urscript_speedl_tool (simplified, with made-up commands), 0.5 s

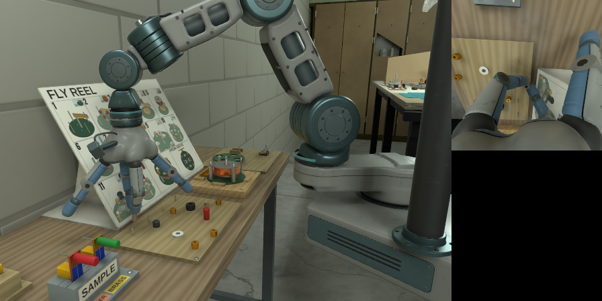R -188 269 627, 0 100 0, -48 0 88, 6, tips 0 -13 158, 118 0 143, 0 12 158, -118 0 143. Base. Camera 317, 0 25 97, 100 1 0

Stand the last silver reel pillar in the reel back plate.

speedl(in_tool([-0.153, 0.062, -0.112, 0.00, 0.01, -0.01]), a=5)
rq_move(255)
set_thumb([0.000, 0.000, 0.000])
set_index([-0.017, 0.000, 0.011])
set_middle([0.000, 0.000, 0.000])
set_ring([0.016, 0.000, 0.011])
set_base([0.000, 0.000, 0.000])
